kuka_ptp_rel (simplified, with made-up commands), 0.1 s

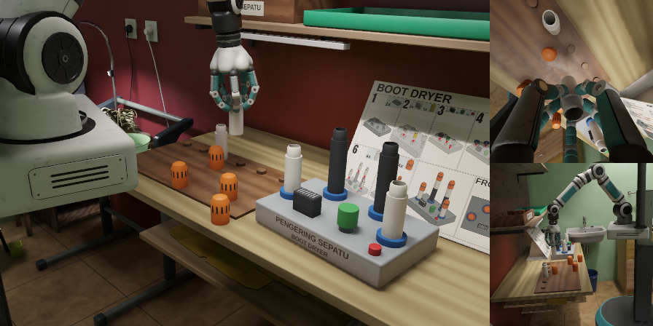R joints -33 30 100 -6 46 116, 543 297 964, 10 -2 -99, 19 -98 4, 31, tips 0 -23 146, 22 -7 146, 14 19 146, -14 19 146, -22 -7 146. Torso joints 693. Base. Camera -1 -692 1254, 47 80 -37, 87 -50 1

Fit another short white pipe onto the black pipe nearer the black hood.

PTP_REL {A1 2.30, A2 -1.43, A3 0.89, A4 0.52, A5 0.32, A6 -3.35}
GRIP(16.5)
